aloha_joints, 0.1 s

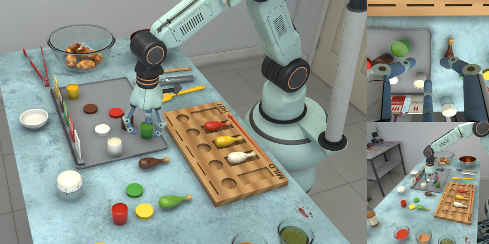R joints -7 15 95 -1 60 -52, 472 62 93, 1 1 -100, 50 86 1, 54, tips 0 -35 146, 30 17 146, -30 18 146. Torso joints 216. Base. Camera 822 978 871, -36 -71 -61, -91 41 7
[-0.127, 0.255, 1.661, -0.017, 1.039, -0.909, 0.38, 0.000, -0.035, 0.146, 0.030, 0.017, 0.146, -0.030, 0.018, 0.146, 0.216, 0.000, 0.000, 0.000]

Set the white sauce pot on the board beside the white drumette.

[-0.091, 0.381, 1.462, -0.015, 1.119, -0.947, 0.38, 0.000, -0.035, 0.146, 0.030, 0.017, 0.146, -0.030, 0.018, 0.146, 0.216, 0.000, 0.000, 0.000]
